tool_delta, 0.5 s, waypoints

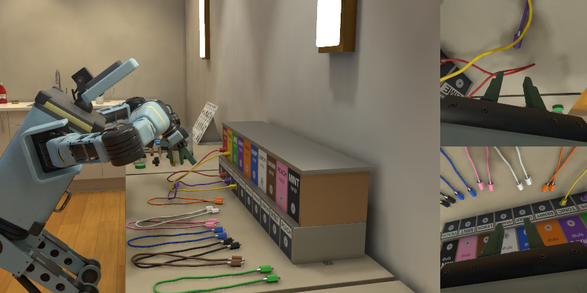R -102 335 1522, 56 82 13, -21 0 98, 38. L -201 440 1964, 9 93 37, -97 0 23, 38. Base. Camera 557, 0 19 98, 100 1 0

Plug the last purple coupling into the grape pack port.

R500500500 L508499518500496501492 B500500500
